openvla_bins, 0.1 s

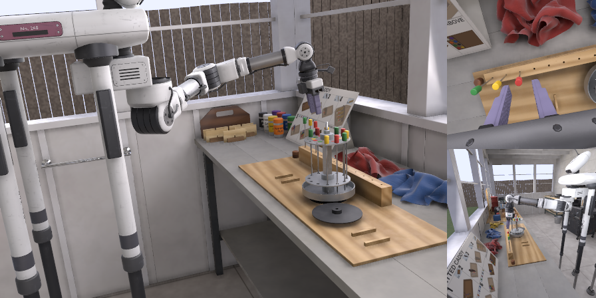R 345 -146 1573, 25 92 30, 27 23 -93, 34. Base. Camera 1376, -8 -96 -26

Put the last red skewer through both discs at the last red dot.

128 128 129 128 128 128 78 128 128 128
